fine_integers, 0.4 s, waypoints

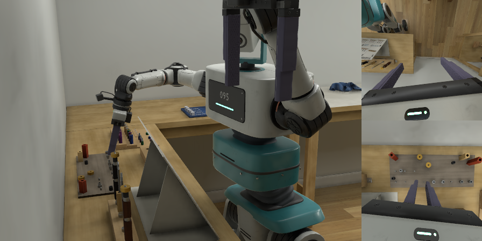R 378 -439 110, 25 -8 -96, -33 -94 -1, 26. L 383 485 508, 0 0 -100, 0 100 0, 128. Base. Camera 770 1033 635, -41 -87 -27, -90 43 -2
37797,-43896,10981,30339,-5142,4120,2634,38310,48519,50829,30,31405,23,12800,0,0,0

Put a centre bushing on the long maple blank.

36527,-49586,6283,30153,-5501,4123,2634,38316,48530,50825,30,31405,39,12800,-8,0,1
